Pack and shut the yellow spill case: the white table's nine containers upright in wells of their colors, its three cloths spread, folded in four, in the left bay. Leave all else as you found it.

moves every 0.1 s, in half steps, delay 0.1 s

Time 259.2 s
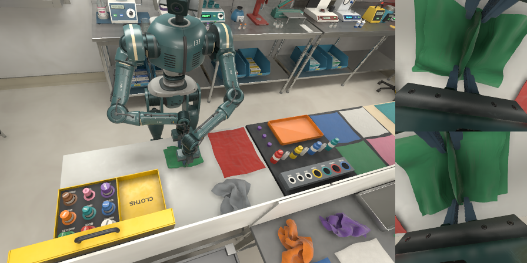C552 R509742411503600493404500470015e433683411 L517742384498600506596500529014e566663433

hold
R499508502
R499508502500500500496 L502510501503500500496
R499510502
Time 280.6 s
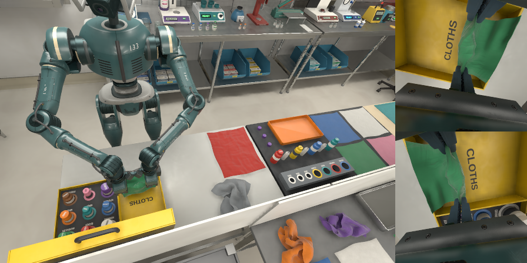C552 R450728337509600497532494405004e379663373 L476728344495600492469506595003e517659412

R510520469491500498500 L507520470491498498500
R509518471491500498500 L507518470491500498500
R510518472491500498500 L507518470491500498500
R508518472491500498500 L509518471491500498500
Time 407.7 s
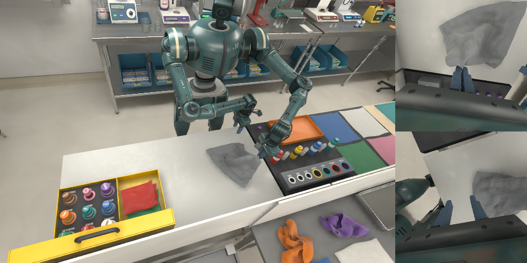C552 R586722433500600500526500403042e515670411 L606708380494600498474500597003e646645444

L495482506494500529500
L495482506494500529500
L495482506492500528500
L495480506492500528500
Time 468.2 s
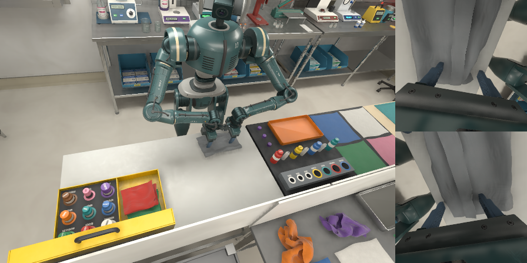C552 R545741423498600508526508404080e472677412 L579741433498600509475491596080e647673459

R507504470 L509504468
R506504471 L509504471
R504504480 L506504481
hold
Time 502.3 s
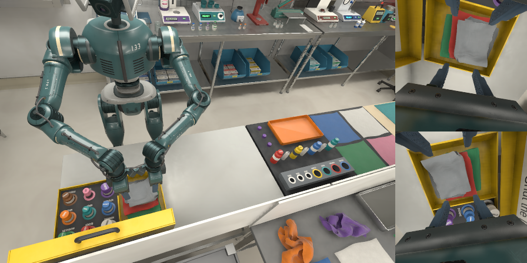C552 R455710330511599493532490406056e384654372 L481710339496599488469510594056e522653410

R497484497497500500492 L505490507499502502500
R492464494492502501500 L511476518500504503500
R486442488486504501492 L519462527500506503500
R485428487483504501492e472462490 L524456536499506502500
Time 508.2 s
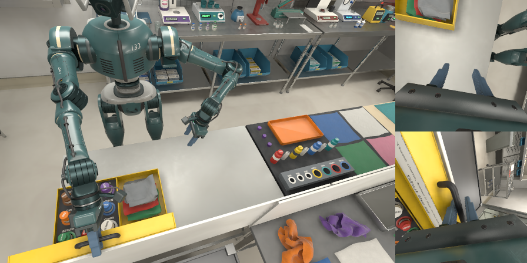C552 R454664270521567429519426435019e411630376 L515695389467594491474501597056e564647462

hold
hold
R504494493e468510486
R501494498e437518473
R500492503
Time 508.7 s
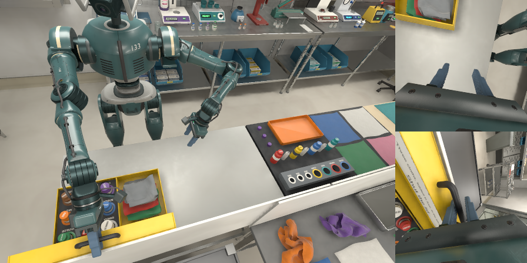C552 R454664270521568429519426435019e409631375 L515695389467594491474500597056e564647462

R499490507
R499488510
R499488510
R498488509
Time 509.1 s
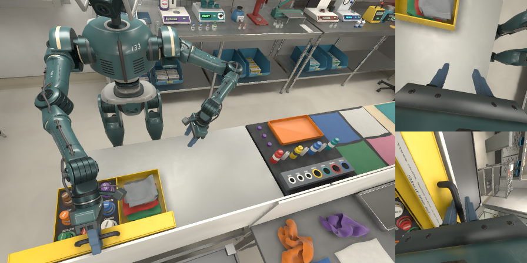C552 R454664272522567429519426436018e399634372 L515695388467594491474500597056e564647462

R498488509
R498488512
R498486512502498501500
R498486512
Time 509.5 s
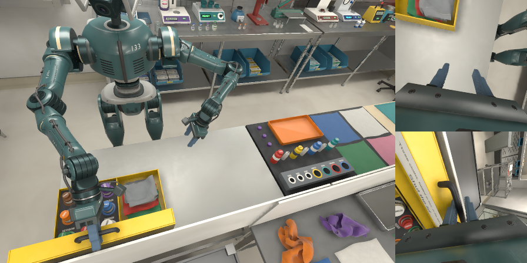C552 R453664274522566429519425436018e394635371 L515695388467594491474500597056e564647462

R497484513
hold
R498486509
hold
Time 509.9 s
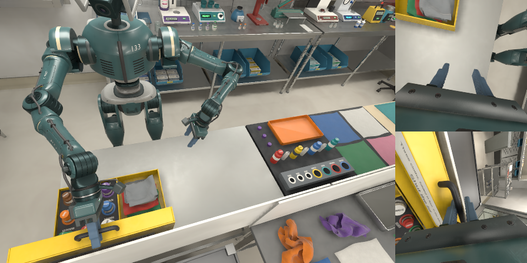C552 R453663275522566429519425436018e391635370 L515696388467594491474500597056e564647462

hold
R498488509
R497488510
R497488513
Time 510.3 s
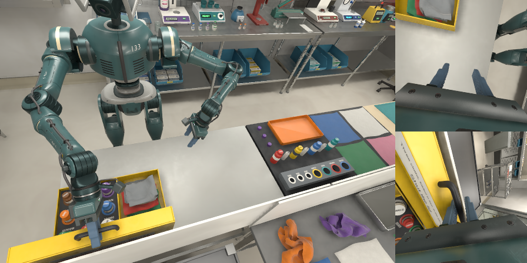C552 R453663275522566429519425436018e390635370 L515696388467594491474500597056e564647462

R496488515
R496488515503498503503
R496488515
R496490515
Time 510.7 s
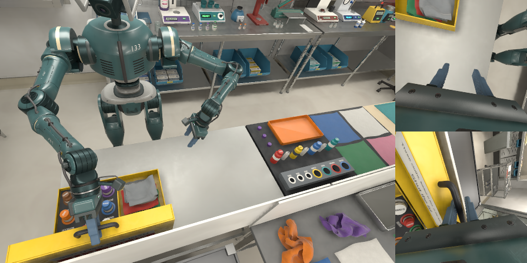C552 R452662277522566428519425437022e388635370 L515696388467594491474500597056e564647462

R496490515
hold
hold
R498492506503500503497
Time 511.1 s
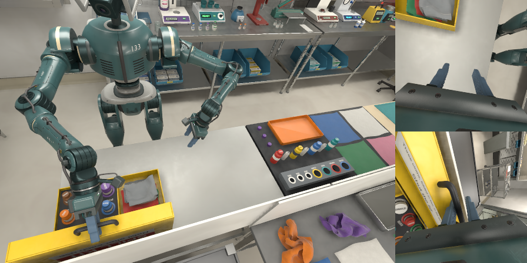C552 R452661278523566428519425437022e386635369 L515696388467594491474500597056e564647462

hold
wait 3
R498492506
R496496507
R496498507
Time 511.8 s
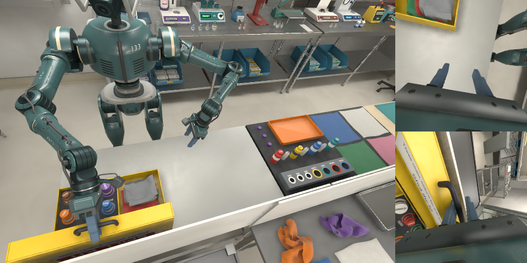C552 R452661278523566428519425437020e386635369 L515696388467594491474500597056e564647462

R498500506
hold
hold
hold
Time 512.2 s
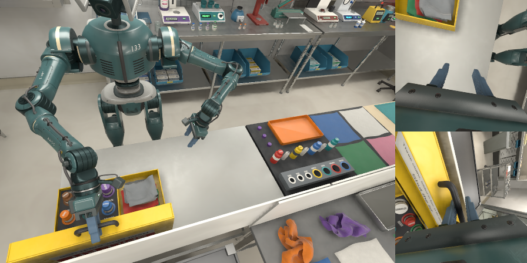C552 R452662278523566428519424437020e386636369 L515696388467594491474500597056e564647462

R498494509
R498496509
hold
R496496507
hold
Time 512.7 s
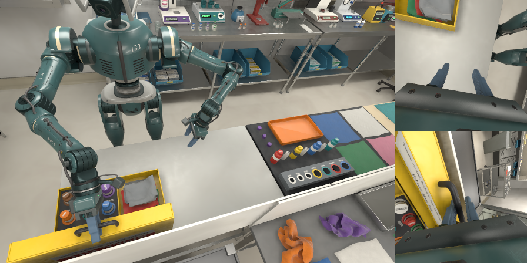C552 R452663278523565428519424437020e386636369 L515696388467594491474500597056e564647462

hold
R498496506
hold
R498498506
hold
hold
R498500506
R498502506
hold
R498504506
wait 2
R499502504502500501500
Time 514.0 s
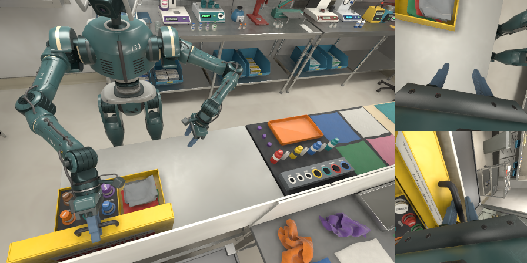C552 R452663278523565428519424438019e386636369 L515696388467594491474500597056e564647462

R497502503494500500500
R497500503488500498500
R499500502484500497500
R499500502485500496500
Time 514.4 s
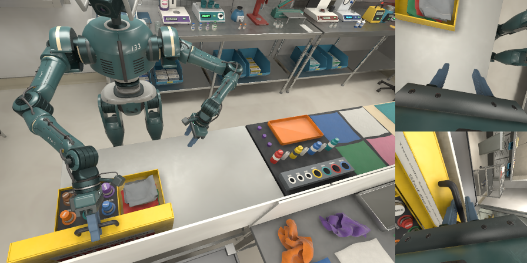C552 R452662278524560423518420443019e383638369 L515695388467594491474500597056e564647462

R499498504487500497500
R498494506490500497500
R498494509494500498500
R497494510
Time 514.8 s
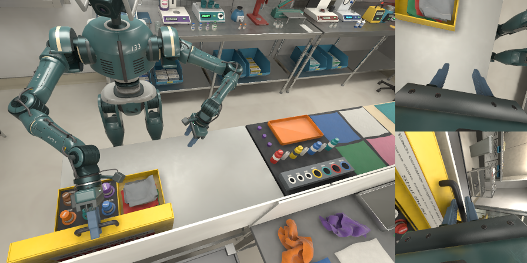C552 R452661279525552418515414451019e378640369 L515695388467594491474500597056e564647462

R497494510
R498494509
hold
hold
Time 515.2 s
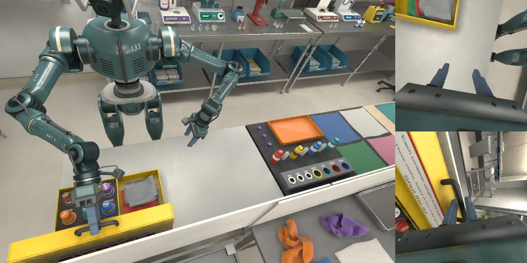C552 R451660281525551418515414451019e376640369 L515695388467594491474500597056e564647462

R498500499500500500497
hold
R498500499
R499500502
R498500506
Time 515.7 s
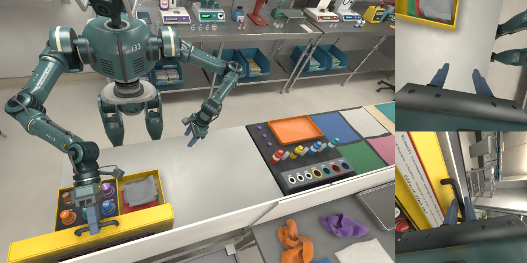C552 R451660281525551418515414451016e376640369 L515695388467594491474500597056e564647462

R497498510502500501500
R495498512
R495498512503500500500
R495502512504500501500
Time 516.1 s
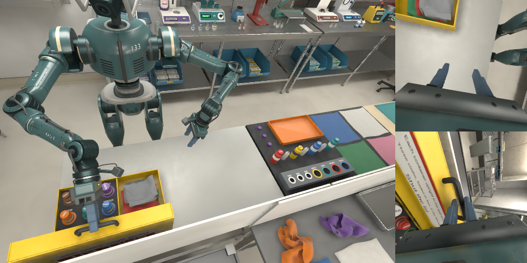C552 R450660283525552418516415450016e374640369 L515695388467594491474500597056e564647462

R495502512
R495502512503500503500
R495502512
R495504512504502501500
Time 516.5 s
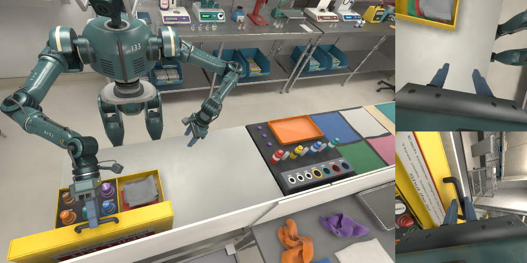C552 R450660285525553419516415449017e373640370 L515695388467594491474500597056e564647462

R495504512
R495504512
R495504512504500501500
R495506512
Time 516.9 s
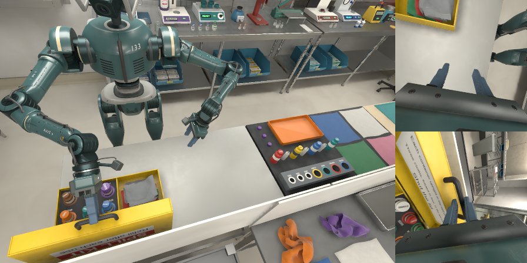C552 R449660288524555420516416448017e371640370 L515695388467594491474500597056e564647462

R495506512
R495506512503500503500
R495508512
R495508512504500501500
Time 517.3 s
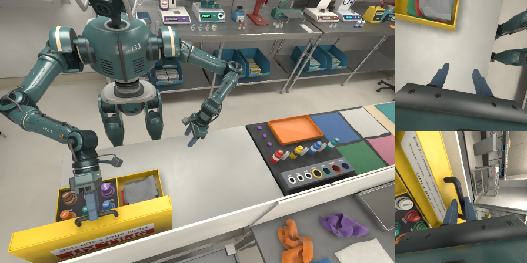C552 R448659291524556421517417446017e370640370 L515695388467594491474500597056e564647462

R495508512
R495508512504500501500
R494508510
R495510509503500503500
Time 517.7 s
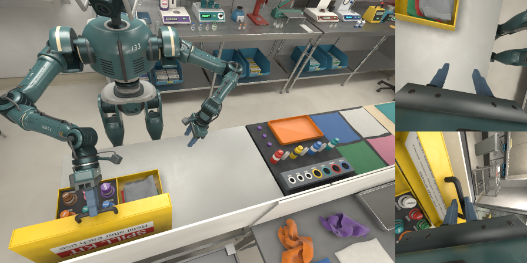C552 R447660293524557422517418445017e368640370 L515695388467594491474500597056e564647462

R495510509503500503500
R495510512
R495512512504500501500
R494512510
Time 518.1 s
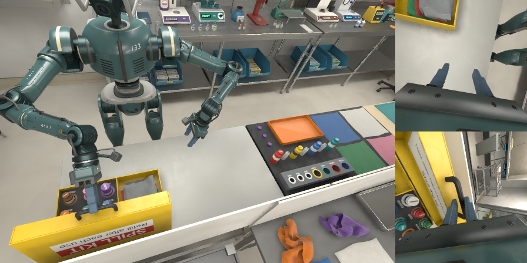C552 R447660295524558422517419445017e367640370 L515695389467594491474500597056e564647462

R494512510506500502500
R494510510
R497510510
R497510510
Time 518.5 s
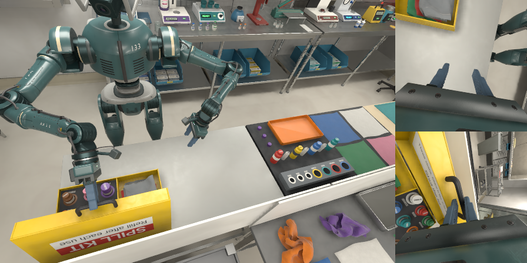C552 R446660298524560423517420443017e365640371 L515695388467594491474500597056e564647462

R495510512503500503500
R495508512
R497508510
R497508510504500501500
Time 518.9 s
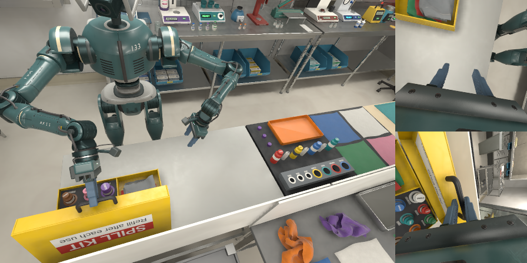C552 R445661300523561424518420442017e364640371 L515695388467594491474500597056e564647462

R497508510
R497508510
R497508510e494494500
R497508510502500501500
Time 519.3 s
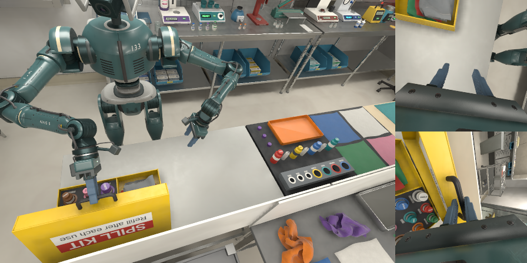C552 R444662302523562425518421441017e363641371 L515695388467594491474500597056e564647462

R497506510
R495506512504500501500
R495506512
R497506510
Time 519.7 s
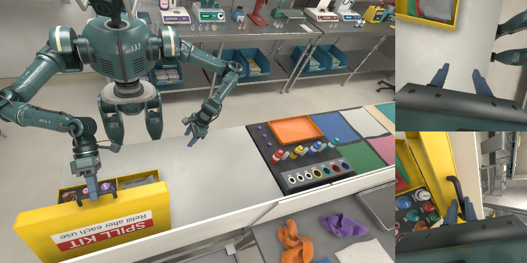C552 R443663305523563426519422440016e361640371 L515695388467594491474500597056e564646462

R497506510
R497506510
R497506510
R497506510502500501500
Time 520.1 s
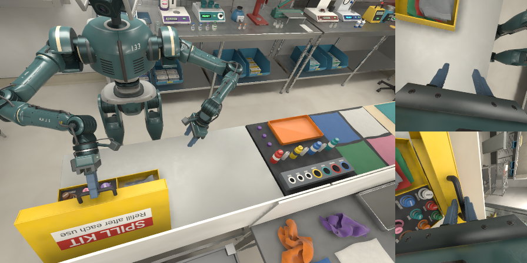C552 R443663307523563426519423440016e360640372 L515695388467594491474500597056e564646462

R497506510
R497506510
R497506510
R497504510
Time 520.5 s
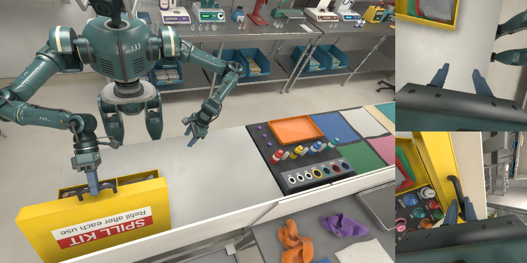C552 R442664310522564426519423439016e359641372 L515695388467594491474500597056e564646462

R498504509
R498504506502500501500
hold
hold
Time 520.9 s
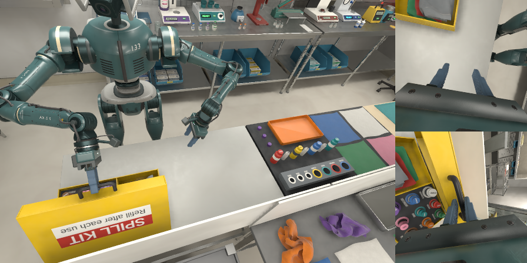C552 R441665311522564426519423439016e358641372 L515695388467594491474500597056e564646462

R499504510501500498500
R497508519
R494512529
R490516536502500501500
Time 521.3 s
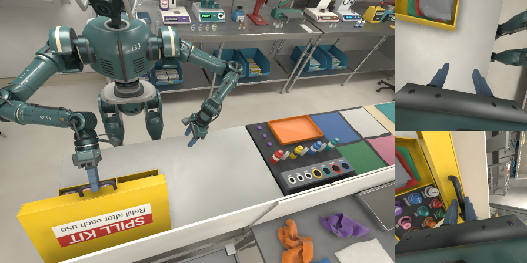C552 R441666314523564427519424438016e357642373 L515695388467594491474500597056e564646462

R487522544
R484528547
R486532548
R486534548
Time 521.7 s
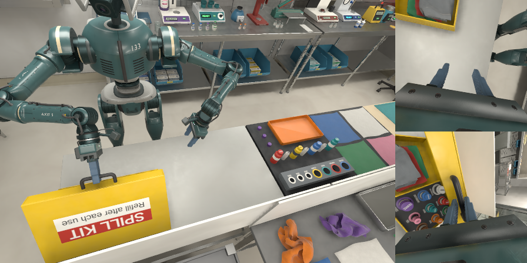C552 R438671323522565427519424438016e352644374 L515695388467594491474500597056e564646462

R486538548
R485540545498500499500
R487542544496500499500
R487544544496500499500e484520513
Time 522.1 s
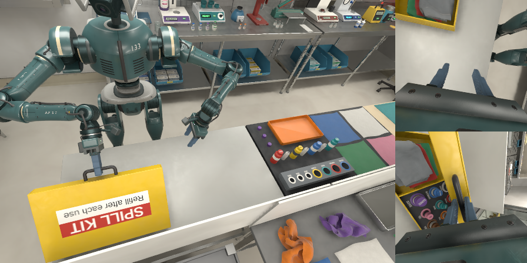C552 R435678333523565427519424438016e348649377 L515695388467594491474500597056e564646462

R488544542496500499500e484520513
R489546538494500498500e488526514
R489550535494500498500
R490550533494502498500
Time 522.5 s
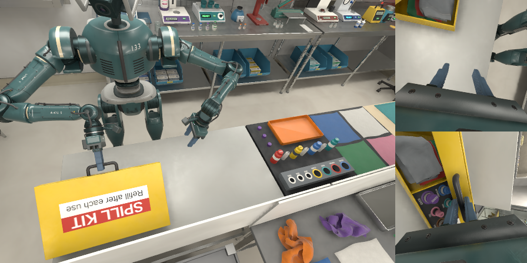C552 R432688342523561425518421441016e345654380 L515695388467594491474500597056e564647462

R490550531491502498500
R492548528491500498500
R492548525494500498500
R495546522494500498500
